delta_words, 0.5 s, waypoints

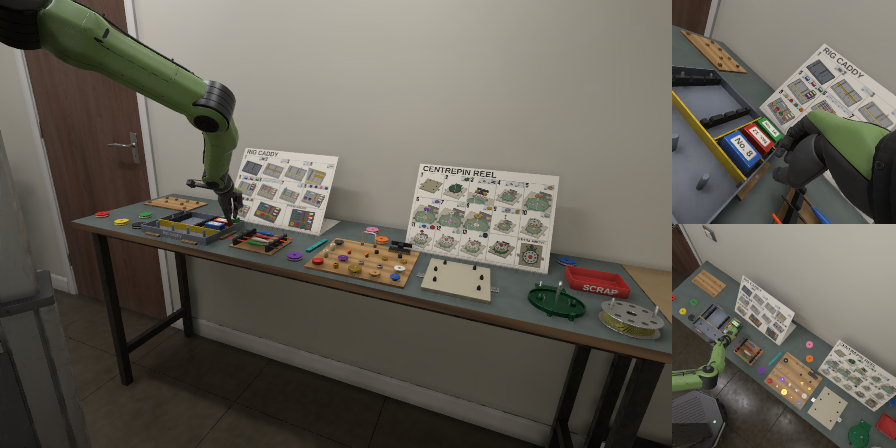R -348 382 1166, 1 99 16, 7 -17 98, 14, tips 15 32 125, 24 62 125, 6 61 125, -10 40 66. Base. Camera 455, 1 32 95, 100 -3 0

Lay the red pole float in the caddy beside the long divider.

R right 2 down 1 tipaway 0 open 1t500501499i500500500m500500499r500500500 B547495371
